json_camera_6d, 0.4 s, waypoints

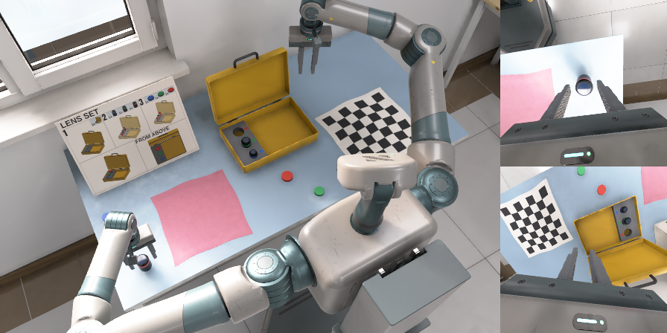R 188 -326 1524, 3 53 85, -100 -1 4, 30. L -345 298 1463, 3 54 84, -88 41 -23, 66. Base. Camera 1432, -3 -54 -84
{"right": {"position": [0.188, -0.326, 1.524], "rotation": [-0.026, 0.847, -0.532, -0.999, -0.005, 0.040], "gripper": 0.030}, "left": {"position": [-0.345, 0.298, 1.463], "rotation": [0.470, 0.734, -0.491, -0.882, 0.411, -0.230], "gripper": 0.066}, "base": [0.000, 0.000, 0.000]}

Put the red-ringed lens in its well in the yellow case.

{"right": {"position": [0.188, -0.326, 1.525], "rotation": [-0.026, 0.846, -0.532, -0.999, -0.006, 0.039], "gripper": 0.030}, "left": {"position": [-0.344, 0.298, 1.463], "rotation": [0.470, 0.737, -0.485, -0.882, 0.409, -0.234], "gripper": 0.030}, "base": [0.000, 0.000, 0.000]}
